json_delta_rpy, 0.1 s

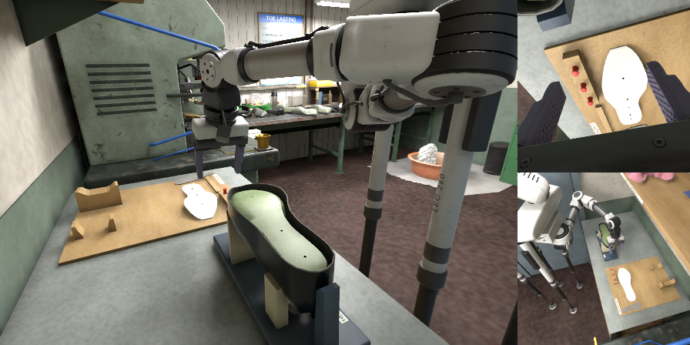R 603 65 167, 13 -24 -96, 93 37 3, 78. Base. Camera 527 656 366, -3 -94 -34, -100 4 -3

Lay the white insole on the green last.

{"arm": {"position": {"x": 10.3, "y": -20.8, "z": -7.3}, "rotation": {"roll": -1.1, "pitch": -0.3, "yaw": 0.3}}}
